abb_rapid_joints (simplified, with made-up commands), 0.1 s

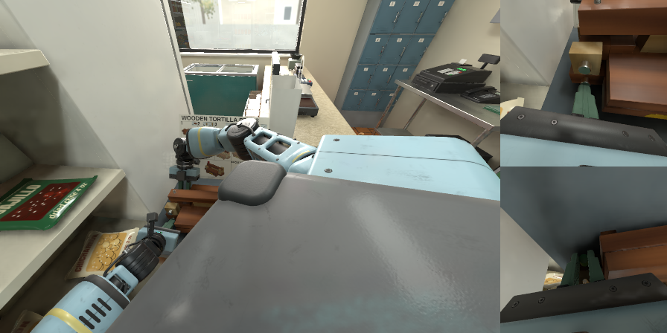R joints 90 39 -103 45 -52 74 60, 552 -344 858, -13 47 -87, -91 -40 -8, 16. L joints 77 -5 -101 66 22 -25 -143, 502 -222 851, 46 -69 -56, -89 -38 -26, 0. Torso joints 490. Base. Head -62 41. Camera 89 -74 1421, 35 -66 -66, -88 -47 0
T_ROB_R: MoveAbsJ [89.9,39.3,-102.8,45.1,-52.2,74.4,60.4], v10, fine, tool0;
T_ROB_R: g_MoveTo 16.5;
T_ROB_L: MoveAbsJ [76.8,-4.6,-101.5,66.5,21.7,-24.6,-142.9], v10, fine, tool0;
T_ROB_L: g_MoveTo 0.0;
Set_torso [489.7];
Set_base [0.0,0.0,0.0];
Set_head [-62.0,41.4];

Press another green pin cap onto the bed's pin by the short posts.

T_ROB_R: MoveAbsJ [89.7,39.1,-102.7,44.7,-51.9,74.7,60.1], v20, fine, tool0;
T_ROB_R: g_MoveTo 0.0;
T_ROB_L: MoveAbsJ [76.6,-4.3,-101.2,66.8,21.2,-24.5,-142.8], v30, fine, tool0;
Set_base [-0.2,0.0,0.0];
